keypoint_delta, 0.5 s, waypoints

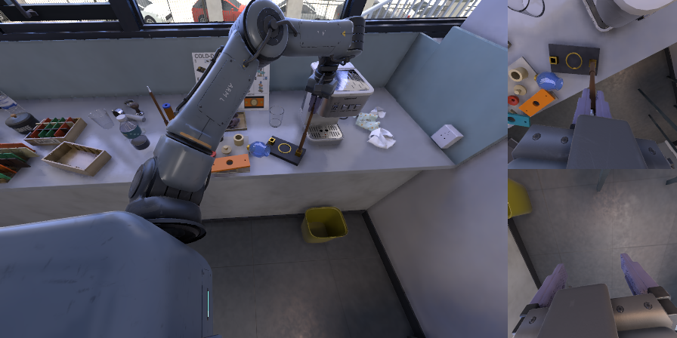R 406 769 -265, 0 100 0, 16 0 -99, 94. L 247 430 607, 1 100 1, 80 0 -60, 11. Base. Head 81 55. Camera 1716, 0 82 57, 100 0 0

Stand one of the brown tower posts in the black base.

R500500500 L500500500522500482476500517 B500500500 E500500
